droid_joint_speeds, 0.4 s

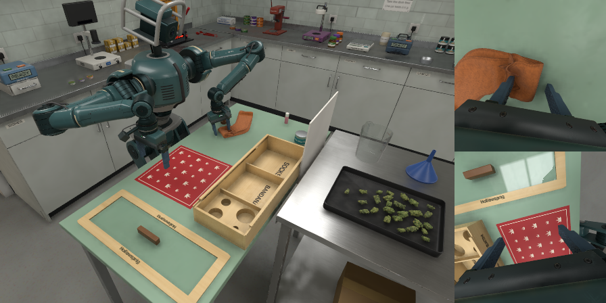R joints 135 82 -121 123 -78 98 -50, 337 -355 173, 0 0 -100, -100 -1 0, 110. L joints 108 29 -126 139 -102 70 76, 276 139 18, 8 13 -99, -53 -83 -15, 64. Torso joints 404. Base. Camera 982 -828 763, -46 66 -59, 82 57 0

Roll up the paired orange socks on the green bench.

[0.00, -0.03, 0.00, 0.00, 0.01, -0.01, 0.02, 0.00, 0.02, -0.11, -0.07, -0.01, -0.07, 0.16, 0.11, 0.79, 0.000, -0.001, -0.001, -0.002]
